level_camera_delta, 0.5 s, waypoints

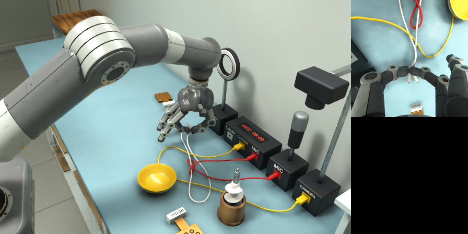R 49 644 836, -10 99 -2, -99 -11 -12, 0, tips 0 -14 158, 30 100 174, 0 10 160, -30 98 175. Base. Camera 689, 0 57 82, 100 0 0

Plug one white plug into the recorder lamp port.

R533483463500564488499t500508496i500496502m500487492r500497501 B500500500
